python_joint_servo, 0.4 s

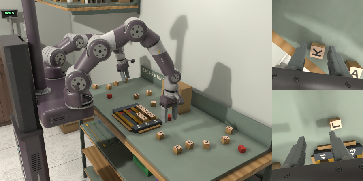R joints 21 35 16 95 0 34 -111, 450 -337 914, 0 0 -100, -100 1 0, 52. L joints 22 69 15 37 12 50 90, 625 383 852, 20 -9 -98, -86 -49 -13, 46. Torso joints 721. Base. Camera -264 -1144 1526, 50 77 -40, 84 -53 2
right.servo_j([0.365, 0.615, 0.286, 1.656, 0.001, 0.588, -1.930])
right.gripper.move(0.052)
left.servo_j([0.392, 1.212, 0.253, 0.650, 0.209, 0.880, 1.566])
left.gripper.move(0.046)
torso.move(0.721)
base.move(0.000, 0.000, 0.000)

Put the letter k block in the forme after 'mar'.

right.servo_j([0.364, 0.617, 0.285, 1.654, 0.001, 0.589, -1.929])
left.servo_j([0.390, 1.241, 0.242, 0.631, 0.207, 0.880, 1.575])
left.gripper.move(0.000)
